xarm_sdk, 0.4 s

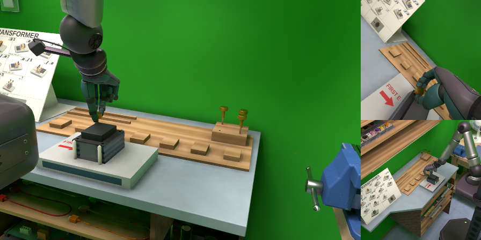R 485 68 111, 4 2 -100, 95 30 4, 17, tips 12 30 124, 23 61 125, 7 63 125, -10 43 56, -22 42 51. Base. Camera -103 -341 361, 89 29 -34, 33 -94 6
arm.set_servo_cartesian([485.4, 67.9, 111.2, 177.6, -0.7, 107.6])
arm.set_gripper_position(149)
arm.move_thumb(11.7, 30.5, 124.2)
arm.move_index(23.0, 61.4, 124.6)
arm.move_middle(6.7, 63.1, 124.7)
arm.move_ring(-10.3, 42.6, 56.2)
arm.move_little(-22.2, 42.2, 51.0)
base.move(0.0, 0.0, 0.0)

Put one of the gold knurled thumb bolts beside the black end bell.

arm.set_servo_cartesian([487.7, 68.3, 111.8, 177.4, 0.2, 64.5])
arm.set_gripper_position(18)
arm.move_thumb(18.6, 53.5, 116.2)
arm.move_index(21.3, 52.3, 121.6)
arm.move_middle(5.8, 51.4, 120.1)
arm.move_ring(-10.6, 42.1, 55.9)
arm.move_little(-21.8, 42.2, 50.9)
base.move(0.1, 0.0, 0.0)
